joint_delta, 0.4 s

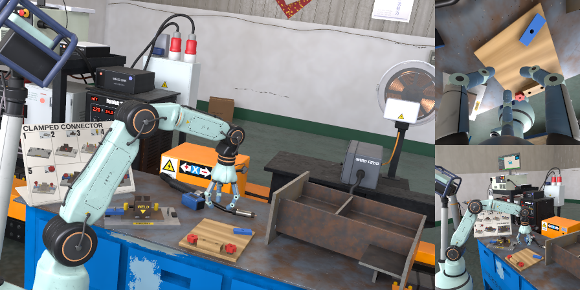R joints 33 15 81 8 74 116, 429 -259 1016, 2 2 -100, -88 -48 -3, 51, tips 0 -33 147, 29 16 147, -29 17 146. Torso joints 155. Base. Camera -982 -718 1624, 91 32 -26, 36 -92 13

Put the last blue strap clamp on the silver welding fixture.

R547635316488555486501t500500500i500501501m500500500 B500500500
